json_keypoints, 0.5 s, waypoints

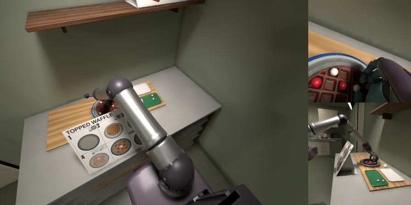R 753 109 40, 0 0 -100, 90 -43 0, 9, tips 17 30 106, 18 64 108, 6 43 73, -10 41 63, -22 40 57. Base. Camera 11 117 807, 56 -32 -76, -49 -87 0
{"arm": {"points": [753.8, 109.4, 160.5, 740.4, 115.7, 40.5, 766.4, 103.2, 40.4], "thumb": [17.4, 30.0, 106.1], "index": [17.9, 64.5, 108.0], "middle": [6.2, 43.3, 72.6], "ring": [-9.7, 41.0, 63.4], "little": [-21.6, 40.3, 57.4]}, "base": [0.0, 0.0, 0.000]}

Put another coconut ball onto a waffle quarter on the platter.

{"arm": {"points": [739.5, 73.9, 186.2, 726.6, 80.8, 66.2, 751.7, 66.8, 66.2], "thumb": [17.4, 30.5, 106.0], "index": [17.9, 64.5, 107.9], "middle": [6.2, 43.3, 73.9], "ring": [-9.7, 39.9, 65.7], "little": [-21.7, 39.3, 58.9]}, "base": [0.0, 0.2, 0.000]}
